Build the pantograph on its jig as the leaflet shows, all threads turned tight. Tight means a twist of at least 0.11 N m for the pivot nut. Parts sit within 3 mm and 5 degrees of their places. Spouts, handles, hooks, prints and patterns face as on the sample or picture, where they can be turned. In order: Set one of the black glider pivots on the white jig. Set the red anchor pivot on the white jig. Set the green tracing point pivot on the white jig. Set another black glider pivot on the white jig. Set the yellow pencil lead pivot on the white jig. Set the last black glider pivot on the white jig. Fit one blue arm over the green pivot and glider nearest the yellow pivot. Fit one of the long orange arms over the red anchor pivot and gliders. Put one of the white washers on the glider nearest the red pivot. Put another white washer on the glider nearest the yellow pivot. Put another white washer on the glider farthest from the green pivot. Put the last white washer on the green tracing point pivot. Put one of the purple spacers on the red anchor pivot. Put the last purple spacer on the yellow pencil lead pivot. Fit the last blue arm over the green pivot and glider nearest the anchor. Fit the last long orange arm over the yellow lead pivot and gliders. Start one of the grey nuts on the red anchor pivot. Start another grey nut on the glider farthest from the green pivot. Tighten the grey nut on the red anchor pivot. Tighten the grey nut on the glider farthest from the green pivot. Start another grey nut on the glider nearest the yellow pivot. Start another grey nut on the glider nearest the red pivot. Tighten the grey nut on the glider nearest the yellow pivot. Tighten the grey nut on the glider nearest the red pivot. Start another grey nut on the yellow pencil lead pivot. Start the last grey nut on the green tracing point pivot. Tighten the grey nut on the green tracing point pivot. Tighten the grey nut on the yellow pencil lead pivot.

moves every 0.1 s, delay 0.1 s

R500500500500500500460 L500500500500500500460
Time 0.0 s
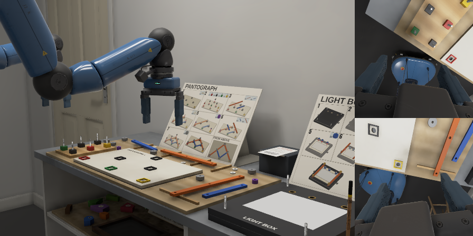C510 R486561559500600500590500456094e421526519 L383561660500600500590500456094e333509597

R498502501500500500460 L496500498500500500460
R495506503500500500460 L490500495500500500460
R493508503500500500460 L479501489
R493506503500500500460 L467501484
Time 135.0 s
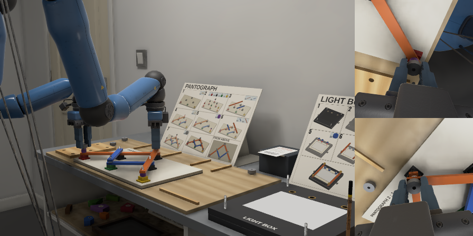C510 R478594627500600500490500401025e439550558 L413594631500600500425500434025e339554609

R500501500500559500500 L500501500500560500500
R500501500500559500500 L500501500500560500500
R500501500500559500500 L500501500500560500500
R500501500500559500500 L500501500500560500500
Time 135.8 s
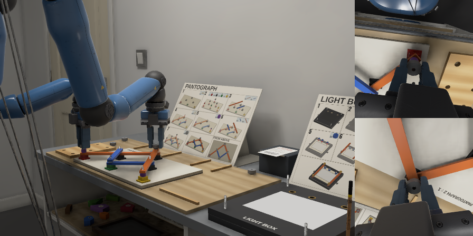C510 R478594627500600500403500525025e439550559 L413594631500600500446500584025e339554609

hold
hold
hold
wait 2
R500499500500477500500 L500500500500476500500
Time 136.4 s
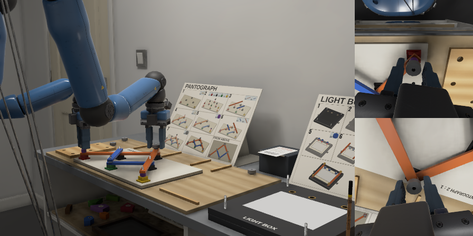C510 R478595627500600500405500530035e439550558 L413594631500600500451500587035e339554609

R500499500500453500500 L500500500500453500500
R500500500500445500500 L500500500500445500500
R500500500500445500500 L500500500500445500500
R500500500500444500500 L500500500500444500500
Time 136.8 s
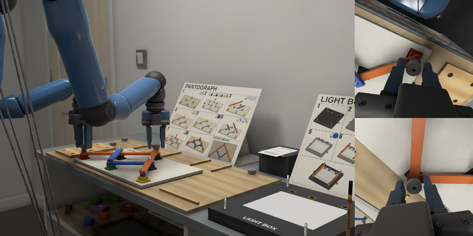C510 R478594627500600500403500476035e439550558 L413594631500600500413500549035e339554609

R500500500500444500500 L499499500500444500500
R500500499500444500500 L499499500500444500500
R500499499500444500500 L500500499500445500500
R500499500500445500500 L500500499500445500500
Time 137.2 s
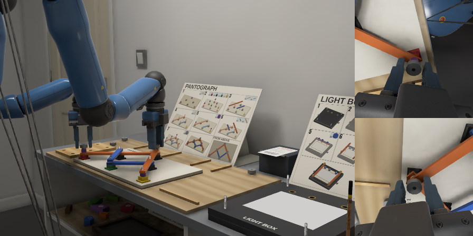C510 R478594627500600500454500411035e439550558 L413594631500600500406500467035e339554609

R500500500500445500500 L500500500500444500500
R500500500500444500500 L500500500500444500500
R500500500500444500500 L500500500500445500500
R500499500500445500500 L500500500500445500500
